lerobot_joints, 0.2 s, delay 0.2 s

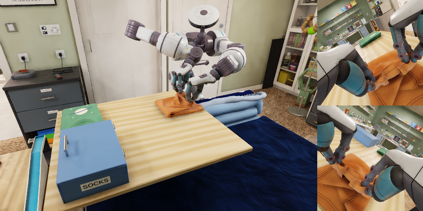R joints -8 123 41 124 60 -100 129, 686 -430 936, 17 -24 -96, 33 -90 28, 0, tips 22 48 153, 36 62 154, 6 61 153. L joints 129 -15 -89 33 136 -61 -57, 819 -424 937, -11 -27 -96, 8 96 -28, 0, tips 20 -45 154, 29 -62 155, 5 -62 153. Torso joints 268. Base. Camera 1693 -898 1407, -84 28 -46, 32 95 -2
{"right_j1.pos": -8.1, "right_j2.pos": 123.1, "right_j3.pos": 40.8, "right_j4.pos": 123.9, "right_j5.pos": 59.9, "right_j6.pos": -100.3, "right_j7.pos": 129.3, "right_grip.pos": 0, "right_thumb_x.pos": 21.7, "right_thumb_y.pos": 48.1, "right_thumb_z.pos": 152.8, "right_index_x.pos": 36.3, "right_index_y.pos": 62.0, "right_index_z.pos": 154.4, "right_middle_x.pos": 6.1, "right_middle_y.pos": 60.7, "right_middle_z.pos": 153.4, "left_j1.pos": 129.3, "left_j2.pos": -15.3, "left_j3.pos": -88.7, "left_j4.pos": 33.1, "left_j5.pos": 136.3, "left_j6.pos": -61.3, "left_j7.pos": -56.7, "left_grip.pos": 0, "left_thumb_x.pos": 19.8, "left_thumb_y.pos": -45.2, "left_thumb_z.pos": 153.6, "left_index_x.pos": 28.8, "left_index_y.pos": -62.0, "left_index_z.pos": 154.6, "left_middle_x.pos": 5.2, "left_middle_y.pos": -62.0, "left_middle_z.pos": 153.2, "t1.pos": 267.6, "forward.pos": 0.0, "left.pos": 0.0, "turn_left.pos": 0.0}

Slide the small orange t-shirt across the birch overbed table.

{"right_j1.pos": -10.1, "right_j2.pos": 123.3, "right_j3.pos": 41.4, "right_j4.pos": 123.8, "right_j5.pos": 61.2, "right_j6.pos": -98.4, "right_j7.pos": 131.2, "right_grip.pos": 0, "right_thumb_x.pos": 25.0, "right_thumb_y.pos": 74.9, "right_thumb_z.pos": 141.9, "right_index_x.pos": 29.0, "right_index_y.pos": 45.6, "right_index_z.pos": 146.7, "right_middle_x.pos": 6.4, "right_middle_y.pos": 53.4, "right_middle_z.pos": 149.7, "left_j1.pos": 128.7, "left_j2.pos": -14.4, "left_j3.pos": -89.9, "left_j4.pos": 34.6, "left_j5.pos": 134.3, "left_j6.pos": -61.5, "left_j7.pos": -55.6, "left_grip.pos": 0, "left_thumb_x.pos": 25.1, "left_thumb_y.pos": -76.4, "left_thumb_z.pos": 140.9, "left_index_x.pos": 28.9, "left_index_y.pos": -42.1, "left_index_z.pos": 145.8, "left_middle_x.pos": 6.6, "left_middle_y.pos": -55.9, "left_middle_z.pos": 150.0, "t1.pos": 267.6, "forward.pos": 0.0, "left.pos": 0.0, "turn_left.pos": 0.0}
